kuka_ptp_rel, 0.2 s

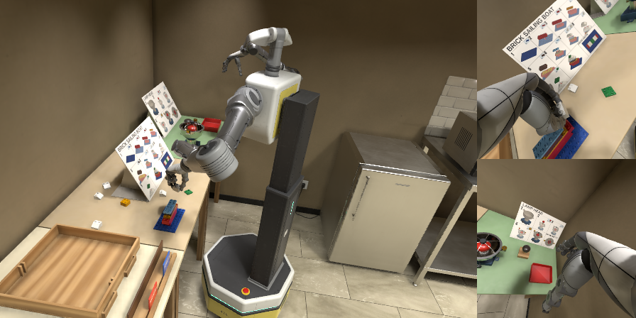R joints 14 79 16 131 76 -93 40, 505 -456 471, 0 0 -100, 100 0 0, 104, tips 9 -10 133, 25 112 135, 7 113 135, -11 113 131. L joints -45 77 4 142 -156 45 -123, 269 375 134, 0 -2 -100, -100 -2 0, 25, tips 15 -29 134, 25 -71 135, 7 -71 135, -11 -47 60. Torso joints 829. Base. Camera -468 1309 951, 38 -79 -48, -87 -49 11

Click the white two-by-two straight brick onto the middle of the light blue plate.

R: PTP_REL {A1 0.07, A2 -0.01, A3 -0.16, A4 -0.06, A5 -0.06, A6 0.05, A7 -0.01}
L: PTP_REL {A1 -6.27, A2 -6.81, A3 8.63, A4 -2.21, A5 3.83, A6 0.47, A7 -3.69}
L: GRIP(10.4)
